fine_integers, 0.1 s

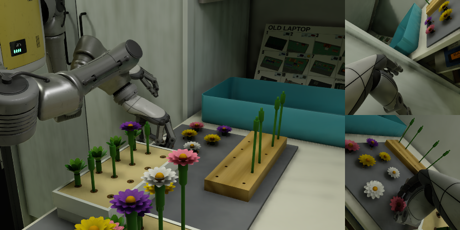R 536 -124 39, 0 0 -100, 100 -4 0, 35, tips 14 24 134, 26 75 135, 7 75 135, -11 44 66. L 396 207 72, 11 37 -92, -95 -24 -21, 104, tips 9 10 133, 25 -112 135, 6 -113 135, -11 -113 131. Base. Camera 769 -1013 459, -19 92 -34, 98 20 -1
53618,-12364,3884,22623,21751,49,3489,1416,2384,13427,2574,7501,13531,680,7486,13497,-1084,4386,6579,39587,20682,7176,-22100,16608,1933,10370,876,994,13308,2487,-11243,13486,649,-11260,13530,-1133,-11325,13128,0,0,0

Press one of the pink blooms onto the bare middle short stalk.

53654,-12345,4988,22625,21753,47,1918,1421,3006,13315,2548,7242,13469,676,7304,13508,-1082,4459,6452,39597,20698,7171,-22100,16609,1941,10370,877,993,13308,2487,-11243,13486,649,-11260,13530,-1133,-11325,13128,-6,3,2
